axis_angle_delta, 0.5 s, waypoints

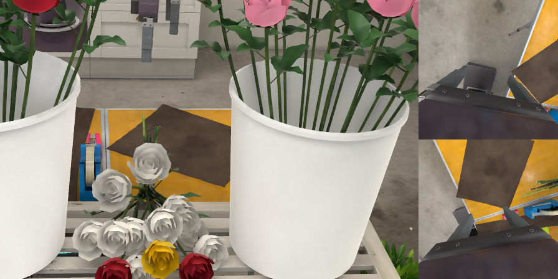R 307 -345 940, -1 0 -100, -11 -99 0, 81. L 405 -38 906, 0 0 -100, 0 -100 0, 110. Camera 171 -1939 1581, 17 86 -49, 99 -15 8

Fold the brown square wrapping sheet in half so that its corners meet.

right position: 9.4 2.2 -7.7; rotation: -0.02 -0.02 -1.00 15.9; gripper: 5.8
left position: 0.0 0.0 -0.1; rotation: -0.53 0.85 0.06 0.1
